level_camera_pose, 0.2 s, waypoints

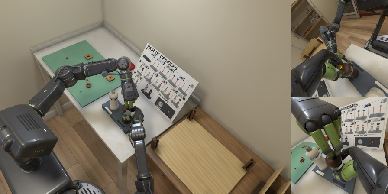R -26 1004 694, -60 61 51, 65 0 76, 41, tips 16 17 124, 24 73 126, 6 73 125, -10 43 56, -22 42 51. L -30 931 699, -1 100 0, -35 0 94, 12, tips 15 -33 124, 24 -61 126, 6 -59 125, -10 -43 56, -22 -42 51. Base. Camera 1113, 6 78 63, 100 -7 0
R494751424440561551565500576041t500500500i500500500m500500500r500500500l500500500 L492733425499600500465500594012t500500500i500500500m500500500r500500500l500500500 B500500500

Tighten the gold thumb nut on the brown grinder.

R494751424440561551565500576026t502532491i498486497m500483494r500499500l501499501 L492733425499600500462499593000t500494498i500505499m500502499r500501500l501500500
